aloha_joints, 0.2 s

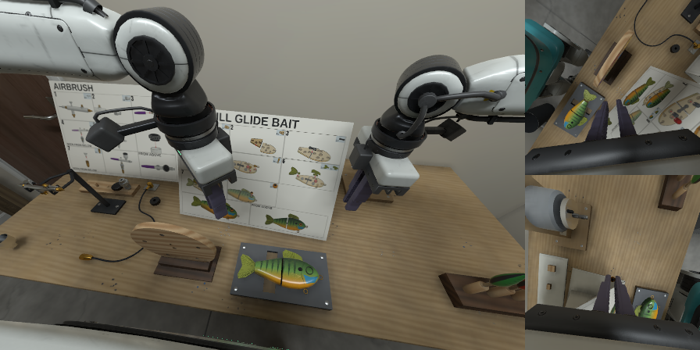R joints 121 40 -115 114 -72 78 -25, 413 -168 117, 3 0 -100, -100 -3 -3, 10. L joints 121 38 -101 123 115 -84 -145, 336 124 161, 0 -1 -100, 72 69 0, 19. Torso joints 388. Base. Head 7 46. Camera 150 10 458, 69 8 -72, 12 -99 0
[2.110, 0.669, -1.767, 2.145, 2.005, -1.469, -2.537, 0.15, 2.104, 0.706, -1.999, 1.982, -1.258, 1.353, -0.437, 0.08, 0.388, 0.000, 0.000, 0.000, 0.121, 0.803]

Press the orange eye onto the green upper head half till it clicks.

[2.155, 0.788, -1.796, 2.108, 2.022, -1.543, -2.492, 0.15, 2.123, 0.678, -1.990, 2.144, -1.263, 1.304, -0.247, 0.00, 0.388, 0.000, 0.000, 0.000, 0.119, 0.804]
